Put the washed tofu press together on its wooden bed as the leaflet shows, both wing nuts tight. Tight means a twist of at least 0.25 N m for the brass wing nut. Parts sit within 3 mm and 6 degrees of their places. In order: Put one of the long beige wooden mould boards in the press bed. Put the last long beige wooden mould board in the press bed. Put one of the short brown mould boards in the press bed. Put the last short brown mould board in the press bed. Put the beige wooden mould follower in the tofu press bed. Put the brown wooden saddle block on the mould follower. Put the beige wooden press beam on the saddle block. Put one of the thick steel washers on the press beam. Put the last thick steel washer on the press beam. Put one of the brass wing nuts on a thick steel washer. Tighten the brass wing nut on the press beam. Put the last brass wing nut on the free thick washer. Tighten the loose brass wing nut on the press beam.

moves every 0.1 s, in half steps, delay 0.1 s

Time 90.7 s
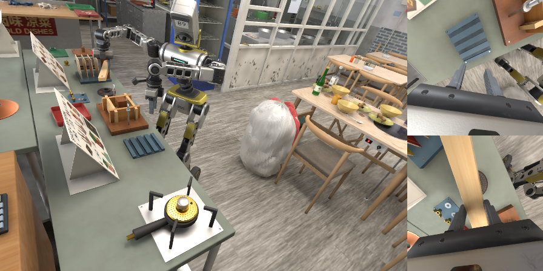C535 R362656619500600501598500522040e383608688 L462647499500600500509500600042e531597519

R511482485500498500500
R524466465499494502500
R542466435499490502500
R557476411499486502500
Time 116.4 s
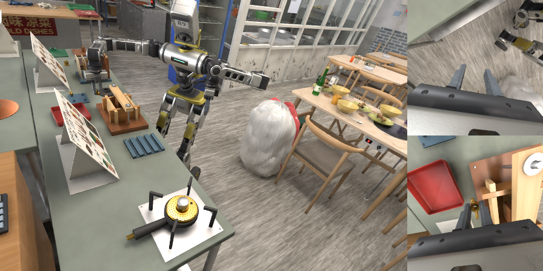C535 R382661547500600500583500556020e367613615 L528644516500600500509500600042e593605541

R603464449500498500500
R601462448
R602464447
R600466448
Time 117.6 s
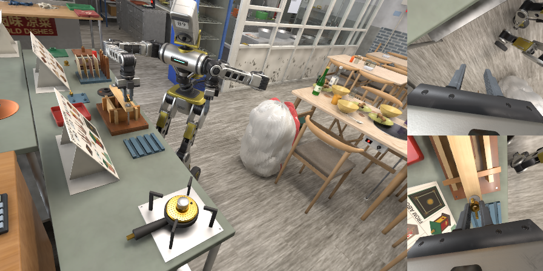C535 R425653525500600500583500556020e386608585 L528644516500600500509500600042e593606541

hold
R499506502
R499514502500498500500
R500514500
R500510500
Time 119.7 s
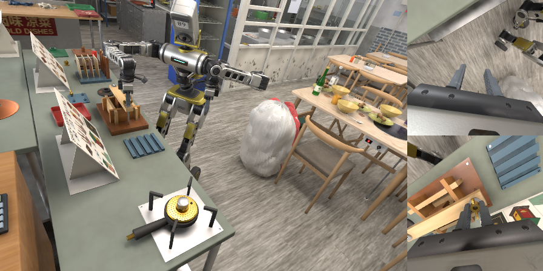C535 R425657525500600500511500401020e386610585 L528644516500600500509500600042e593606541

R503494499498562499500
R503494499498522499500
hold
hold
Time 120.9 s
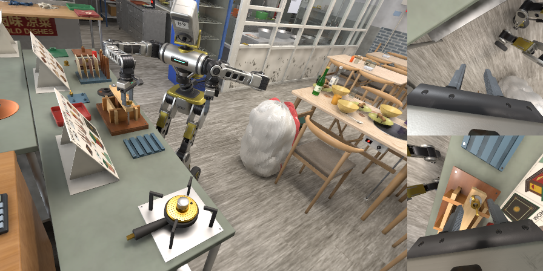C535 R423655527500600500473500404056e384608587 L528644516500600500509500600042e593606541

R482496540500498500500
R488500543500488500500
R492502542501478498500
R506502536503474499500
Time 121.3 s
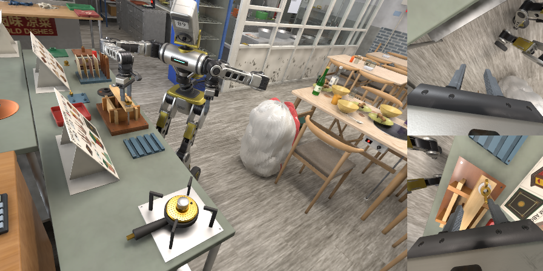C535 R420655535500600499482500402056e378609594 L528644516500600500509500600042e593606541

R519502526502474501500
R528500517500472500500
R530500507500472500500
R528500491500474500500
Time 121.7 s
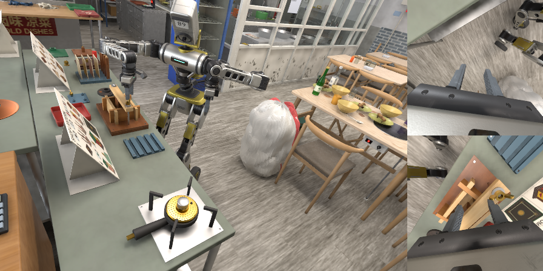C535 R425655539500600500502500400056e378609594 L528644516500600500509500600042e593606541

R529500478500472500500
R529500469500472500500
R523500467500474500500
R504500467500474500500
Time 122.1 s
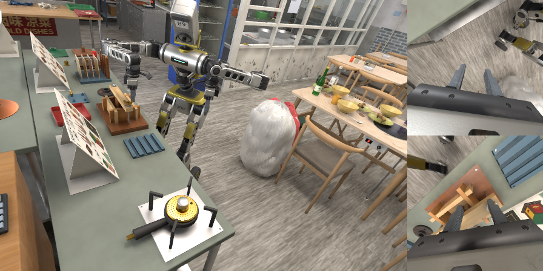C535 R430655534500600500522500402055e384609588 L528644516500600500509500600042e593606541

R485500465500472500500
R471500466498472499500
R465500469498474499500 L500500500
R459500484498474499500
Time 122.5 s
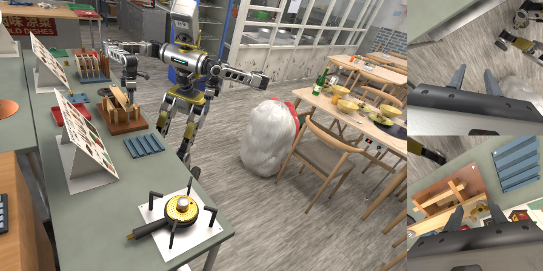C535 R425655527500600500542500409055e385609586 L528644516500600500509500600042e593606541

R453502497500474500500
R446502503500474500500
R447500505500474500500
R463500514499474502500
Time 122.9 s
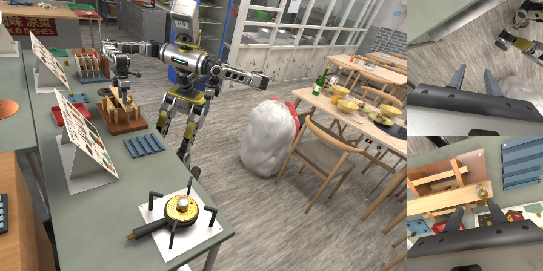C535 R415655527501600500560500420056e381610590 L528644516500600500509500600042e593606541

R480500526499474502500
R496500533500474500500
R505500533500474500500
R516500522500474500500
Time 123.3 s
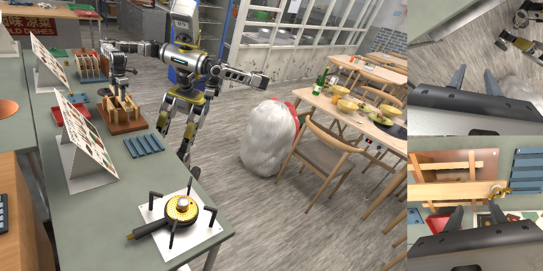C535 R413655533500600500574500433056e377610595 L528644516500600500509500600042e593606541

R527500514500474500500
R539500511502472501500e506494492
R544500509502472501500e511494485
R536502492500472500500e515498480
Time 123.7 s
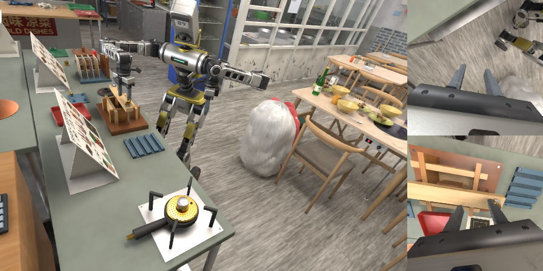C535 R420655535499600500586501449055e378610594 L528644516500600500509500600042e594605541

R528502477501472498500e523500473
R519500462501474498500
R509498456500474500500
R495498456497474501500
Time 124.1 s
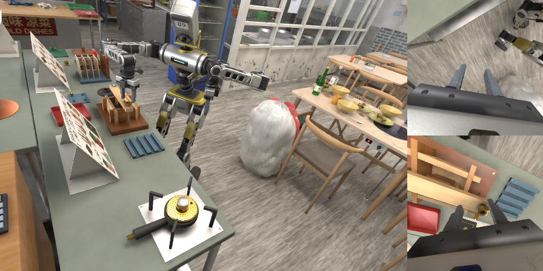C535 R424655530500600501594500466055e382610589 L528644516500600500509500600042e593606541

R483500460498474499500
R471502461500474500500
R462502462500474500500
R463500470500474500500
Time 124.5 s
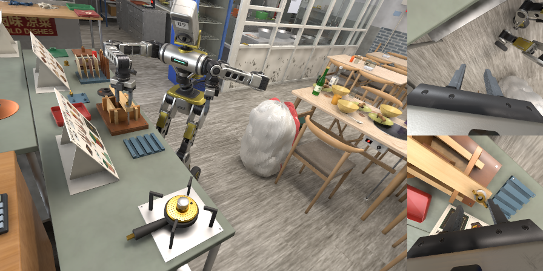C535 R419655520500600501599500489056e387610584 L528644516500600500509500600042e593606541

R463500484499474502500
R467500501497474501500
R471500516498474499500
R480500526500474500500
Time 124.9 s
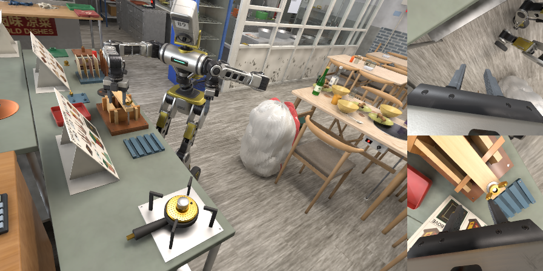C535 R412655519500600500600500509056e385610586 L528644516500600500509500600042e593606541

R492500529500474500500
R506502531500472500500
R517502531502474501500
R515500520502484501500
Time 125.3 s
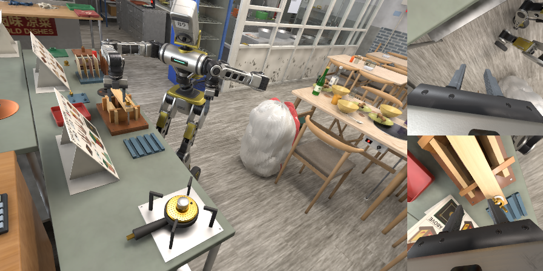C535 R412656526500600500596500528055e381610590 L528644516500600500509500600042e593606541

hold
R502500501
hold
R503500503500498500500
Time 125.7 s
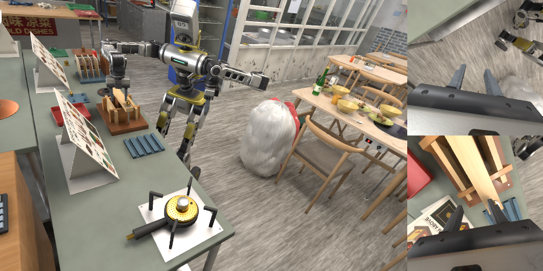C535 R413656526500600500595500531055e381610590 L528644516500600500509500600042e593606541

R512500512500488500500
R522500519500478500500
R534500508501474498500
R538500488500474500500
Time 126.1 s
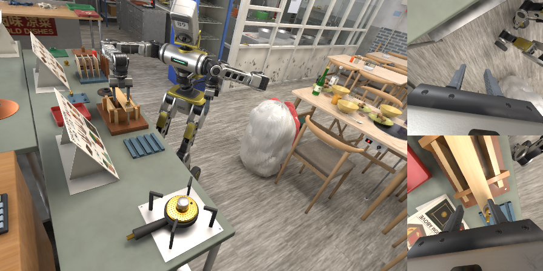C535 R417656529500600500590500543055e381611590 L528644516500600500509500600042e593606541

R539500476500472500500
R533500469500472500500
R521500461500474500500
R509500456500474500500
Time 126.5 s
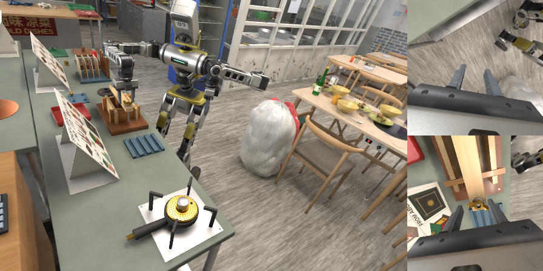C535 R424656522500600500579500561056e388610584 L528644516500600500509500600042e593606541

R505500450500474500500
R501500448498474499500
R490500463498474499500
R477500479500474500500
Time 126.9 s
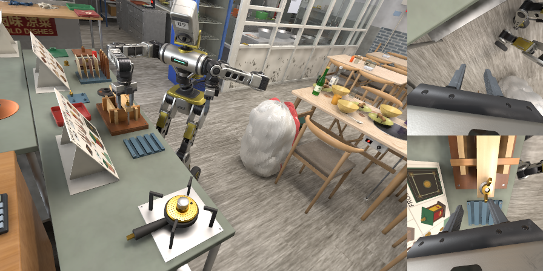C535 R424656512500600500565499576056e395610578 L528644516500600500509500600042e593606541

R466500492499474502500
R466502498497474501500
R473502512498474499500
R482502525500474500500
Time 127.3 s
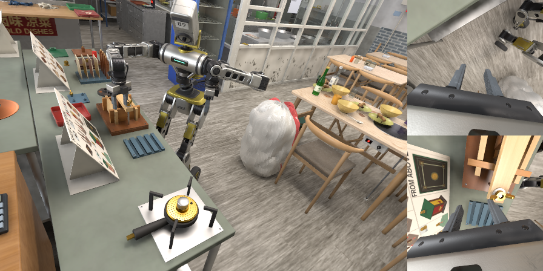C535 R418656512501600500549500587056e392610579 L528644516500600500509500600042e593606541

R484500537502472501500
R485500544502472501500
R503500538500474500500
R520502529500474500500
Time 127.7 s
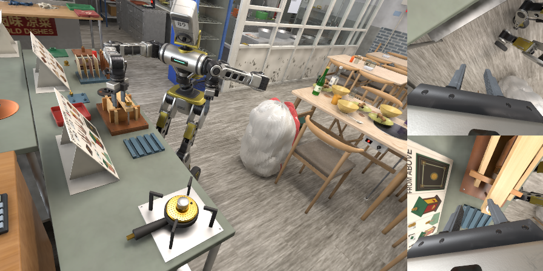C535 R416656520500600500530500595055e386611585 L528644516500600500509500600042e593606541

R536500522502472501500
R543500517502472501500
R545500502500474500500
R544500489501474498500
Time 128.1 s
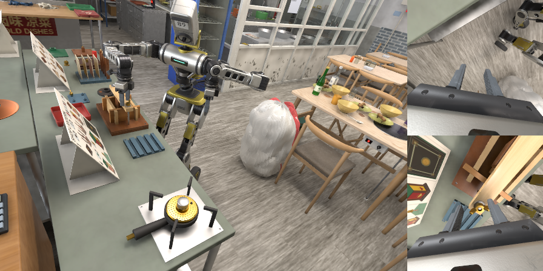C535 R424656523499600500510500600055e387611584 L528644516500600500509500600042e593606541

R546500479501474498500
R544500475500476500500
R514502498500486500500
R481504524498496499484
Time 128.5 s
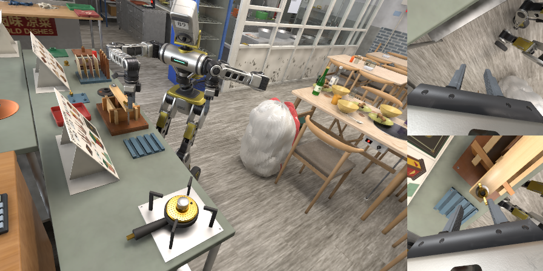C535 R431656520499600500493500600056e392611580 L528644516500600500509500600042e593606541

R465512530
R467516520
R481512509
R494504504
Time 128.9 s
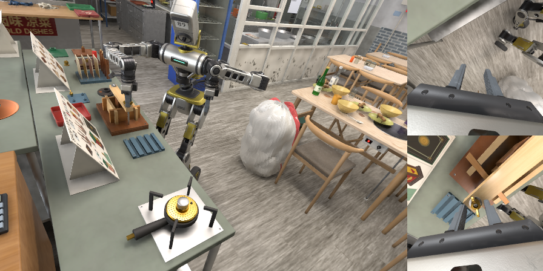C535 R425659525500600499493501600040e386612585 L528644516500600500509500600042e593606541

hold
hold
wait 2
R500500500500500500460
hold
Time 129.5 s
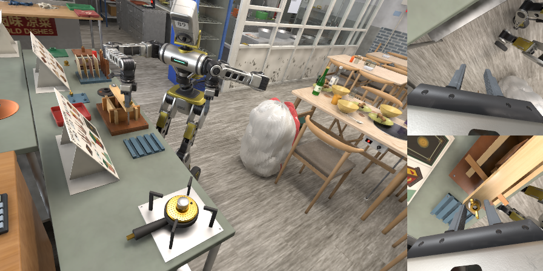C535 R425659525500600500493500600035e386612585 L528644516500600500509500600042e593606541

hold
hold
R500500500500520500500
R500500500500560500500
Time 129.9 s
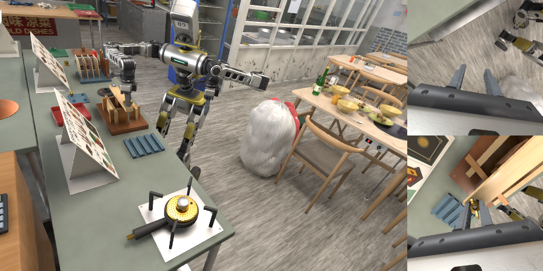C535 R425659525500600500499500600020e386612585 L528644516500600500509500600042e593606541

R500500500500588500500
R500500500500594500500
R500500500501596498500e500490500
R500500500501596498500
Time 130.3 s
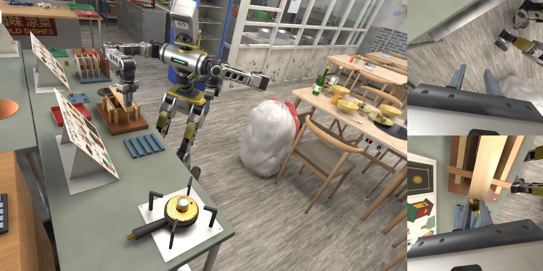C535 R425659525500600500563500578020e386612585 L528644516500600500509500600042e593606541

R500500500500596500500
R500500500500596500500
R500500500500596500500
R500500500500596500500
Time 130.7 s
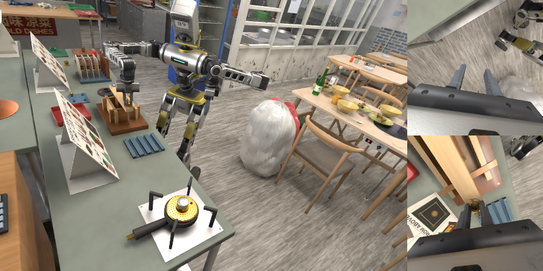C535 R425659525500600500599500516019e386611585 L528644516500600500509500600042e593606541

R500500500500596500500
R500500500500598500500
R500500500500578500500
R500500500500540500500
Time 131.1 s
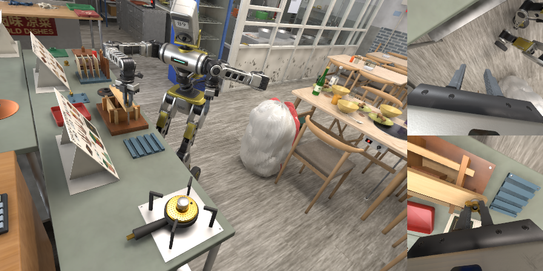C535 R425659525500600500589500454020e386611585 L528644516500600500509500600042e593606541

hold
hold
R500500500500506500538
hold
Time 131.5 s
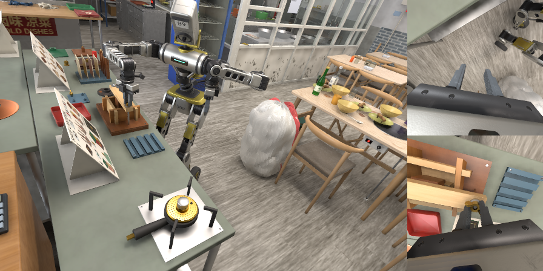C535 R425659525500600500587500450021e386611585 L528644516500600500509500600042e593606541

hold
hold
hold
hold
R500472500
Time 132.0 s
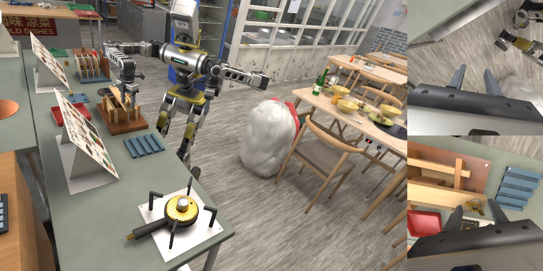C535 R425659525500600500586500448058e386611585 L528644516500600500509500600042e593606541

R494448504500498500500
R464446523500488500500
R426462544500478500482
R405490557500472500500
